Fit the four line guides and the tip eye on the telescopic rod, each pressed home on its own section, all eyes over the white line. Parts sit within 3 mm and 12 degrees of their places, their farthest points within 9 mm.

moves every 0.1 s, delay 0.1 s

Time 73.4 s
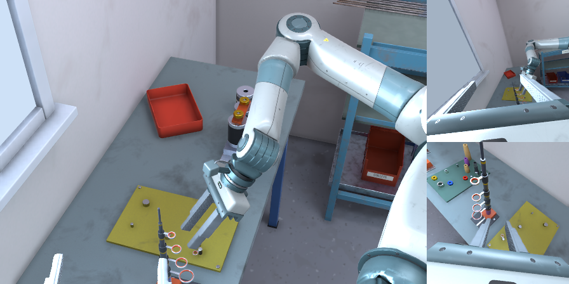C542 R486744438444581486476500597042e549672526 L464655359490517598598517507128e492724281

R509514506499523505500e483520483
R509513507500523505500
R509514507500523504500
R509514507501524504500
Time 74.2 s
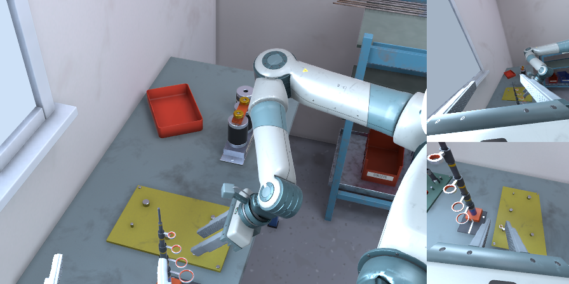C542 R491755442438575521532500595042e536687511 L464655359490517598598517507128e492724280

R505514508502523504500e479496464
R503512507502522504500e480489464
R503511507502520503500e483489467
R502508506502516502500e487491474
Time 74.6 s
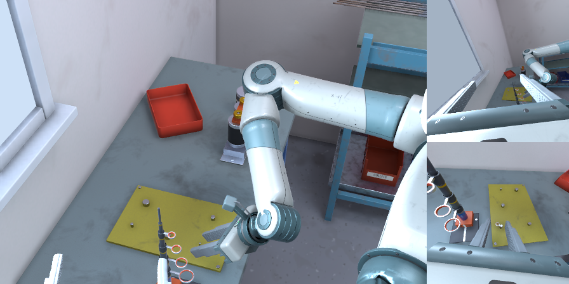C542 R492759445442572539556501583042e529685499 L464655359490517598598517507128e492724281

R502506504501511501500e491493480
R501502502501506501500e494494489
hold
hold
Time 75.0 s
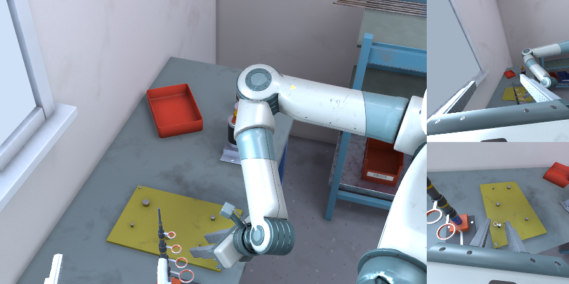C542 R492761446445570545564500577042e527683494 L464655359490517598598517507128e492724280

hold
R501502501e499499499
R499506502e499496498
R497511503e498492496
R496515505e498495495
